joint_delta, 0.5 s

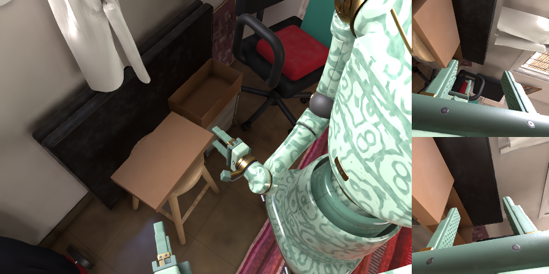R joints 7 -3 -32 78 -54 -115 -122, 410 -240 617, 48 -88 -8, 2 -8 100, 66. L joints 47 5 -5 55 115 -99 28, 608 57 716, 9 -97 -21, 3 -21 98, 66. Torso joints 186. Camera 537 207 1347, -11 -53 -84, -98 20 0

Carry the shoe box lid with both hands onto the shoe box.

R497507496545488493497500 L485525471599517523535500 T450
